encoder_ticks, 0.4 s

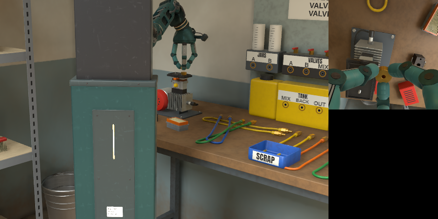R joints 21 20 96 -24 -84 -145, 488 -202 218, 0 0 -100, -50 86 0, 17, tips 0 -16 152, 14 8 152, -15 9 152. Torso joints 818. Base. Camera -1410 -169 505, 97 2 -24, 3 -100 1
2282,2275,3146,1773,1091,393,17,0,-16,152,14,8,152,-15,9,152,818,0,0,2048

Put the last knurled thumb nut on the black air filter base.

2248,2344,3030,1925,1210,186,2,0,-7,148,2,2,146,-2,1,145,818,0,0,2048
